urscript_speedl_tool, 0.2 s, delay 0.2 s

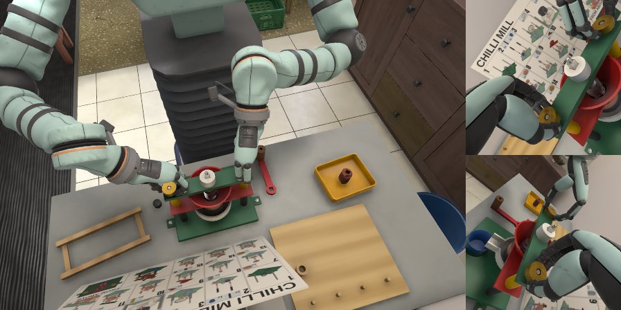R -144 540 257, 0 100 0, 100 0 2, 23, tips 11 21 104, 18 57 105, 3 55 105. L 7 540 299, 0 100 0, 7 0 100, 22, tips 14 -22 104, 17 -57 105, 3 -56 105. Base. Camera 734, -2 85 53, 100 3 0

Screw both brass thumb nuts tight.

speedl(in_tool([-0.003, 0.001, 0.001, 0.00, 0.00, 1.02]), a=5) # right
rq_move(240) # right
set_thumb([0.008, 0.009, -0.001]) # right
set_index([-0.002, -0.008, -0.004]) # right
set_middle([0.002, -0.007, 0.000]) # right
speedl(in_tool([-0.001, 0.001, -0.003, 0.01, 0.00, 1.01]), a=5) # left
rq_move(239) # left
set_thumb([-0.005, -0.003, 0.001]) # left
set_index([0.000, 0.000, 0.000]) # left
set_middle([0.000, 0.000, 0.000]) # left
set_base([0.000, 0.000, 0.00])
